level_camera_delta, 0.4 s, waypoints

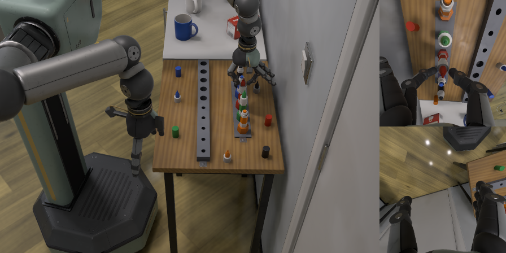R -126 895 764, 0 100 0, 25 0 97, 126, tips 0 -75 145, 23 74 147, 0 74 147, -23 74 147. L 183 1022 1188, 0 100 0, -100 0 4, 23, tips 0 21 145, 23 -103 129, 0 -19 146, -23 -102 130. Base. Camera 1156, -1 73 69, 100 1 0

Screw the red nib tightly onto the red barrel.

R500500500500500500500 L500501500500503500491t500495500i500500500m500504500r500500500 B500500500
